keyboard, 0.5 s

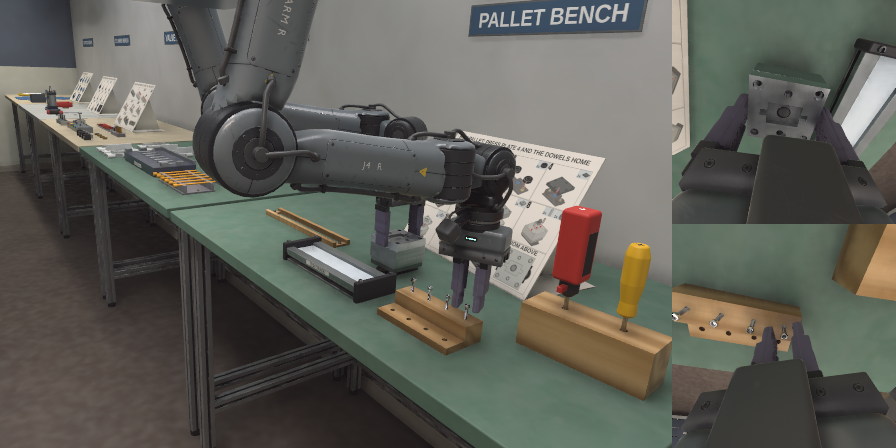R 219 341 742, 0 100 0, 85 0 -52, 22. L 142 332 1028, 0 100 0, -81 0 -59, 80. Base. Camera 408, 1 29 96, 100 -4 0

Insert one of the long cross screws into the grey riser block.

R> x22 L> z12
